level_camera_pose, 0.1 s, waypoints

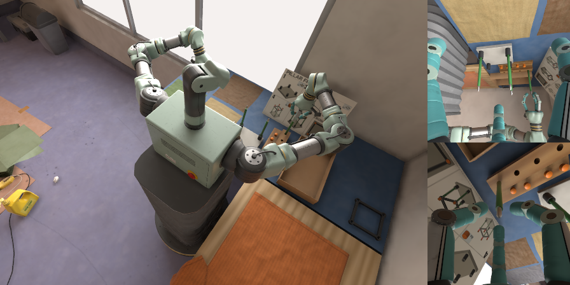R 500 875 729, 0 100 0, -100 0 5, 36, tips 0 -25 147, 22 13 146, -23 13 146. L 39 835 914, 38 84 -39, 33 27 91, 142, tips 0 82 147, 71 -41 147, -71 -41 147. Base. Camera 1875, 6 85 53, 100 -7 0
R625719432500600500400500505036t500500500i500500500m500500500 L510709479538584461533527591142t500500500i500500500m500500500 B500500500

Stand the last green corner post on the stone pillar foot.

R625726432501600500400501505036 L510709479538584461533527590142
